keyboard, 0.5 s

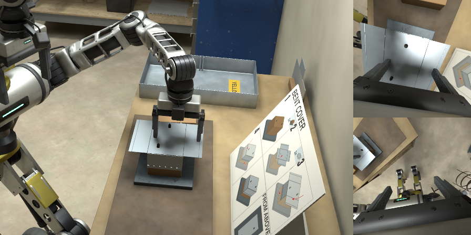R -288 517 847, 0 100 0, -50 0 -86, 110. L 40 777 1045, 0 100 0, 100 0 -8, 108. Base. Camera 891, 3 57 82, 100 -5 0

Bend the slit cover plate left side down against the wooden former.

L> a1 f17 s1 j8 x7
